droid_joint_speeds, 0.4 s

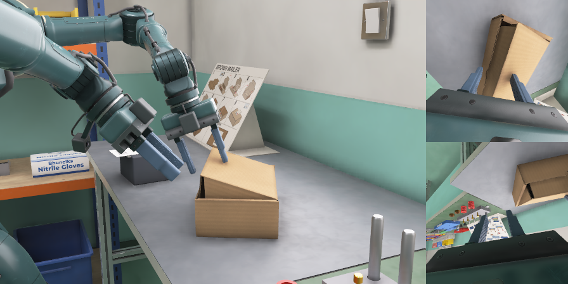R joints 96 39 -110 129 37 -79 102, 468 -123 159, 71 0 -71, 1 100 1, 40. L joints 96 28 -109 101 72 -67 -14, 514 92 108, 34 -1 -94, 94 -3 34, 61. Torso joints 342. Base. Camera 555 -816 358, -3 97 -22, 100 3 -1

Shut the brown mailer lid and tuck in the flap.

[0.00, 0.00, 0.00, 0.00, 0.00, 0.00, 0.00, 0.64, -0.08, -0.06, 0.05, -0.21, 0.35, -0.09, -0.27, 0.39, 0.000, 0.000, 0.000, 0.000]
